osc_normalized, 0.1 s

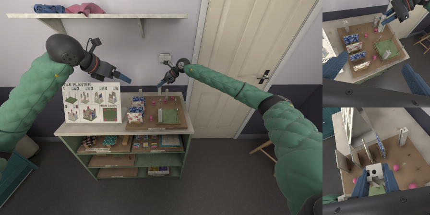R 880 -147 257, 26 68 -68, 93 -36 0, 26. L 676 76 411, 53 -53 -66, -69 -72 2, 110. Base. Camera 150 -18 622, 78 -15 -61, -19 -98 0

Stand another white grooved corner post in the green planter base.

[-0.041, 0.004, -0.025, 0.000, -0.001, 0.077, 0.99, 0.000, 0.000, 0.000, 0.000, 0.000, 0.000, -1.00, 0.000, 0.000, 0.000]
